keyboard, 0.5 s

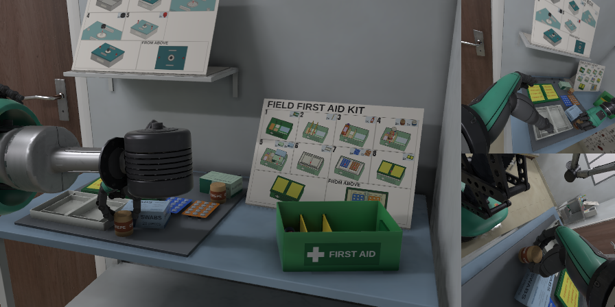R -256 449 992, 0 97 26, -100 0 0, 38, tips 15 19 125, 24 72 125, 6 72 126, -10 41 66, -21 39 60. L -569 218 1143, 80 55 -24, -33 7 -94, 96, tips 15 12 123, 21 -106 124, 4 -106 125, -13 -107 122, -28 -104 102. Base. Camera 507, 0 29 96, 100 1 0

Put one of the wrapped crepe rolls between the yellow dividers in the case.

R> d5 r27 w3 e1 x17 thumb 0 9 -1 index 0 -1 0 middle 0 -3 -1 ring 0 0 -4 little 0 1 -4
